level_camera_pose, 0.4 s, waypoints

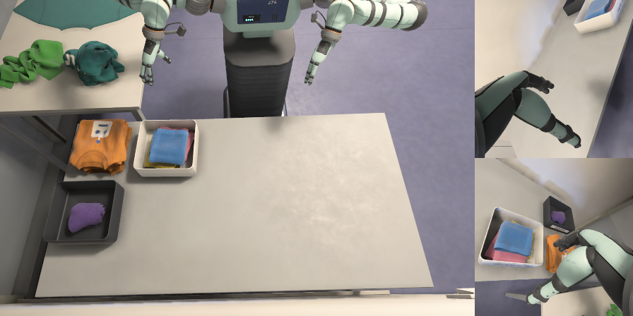R -279 734 660, 6 100 8, -57 10 -81, 81, tips 13 -11 103, 18 88 105, 3 90 105. L 241 795 703, 0 100 0, 47 0 88, 81, tips 12 10 103, 18 -89 104, 3 -90 105. Base. Camera 1797, -3 91 42, 100 3 0
R430684415506600508443510419081t500500500i500500500m500500500 L560699426500600500547500588081t500500500i500500500m500500500 B500500500

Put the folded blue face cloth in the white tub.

done
